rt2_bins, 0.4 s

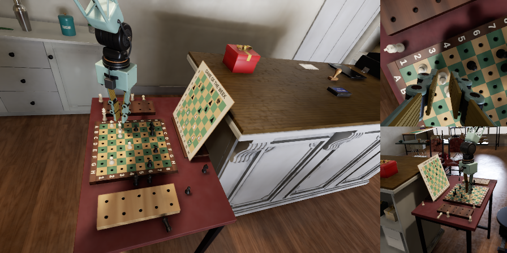R 683 -379 102, 1 -1 -100, -49 -87 0, 22. Base. Camera 3 -395 662, 69 -32 -65, -27 -94 19

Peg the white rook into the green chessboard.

0 190 101 129 129 128 128 206 128 128 128
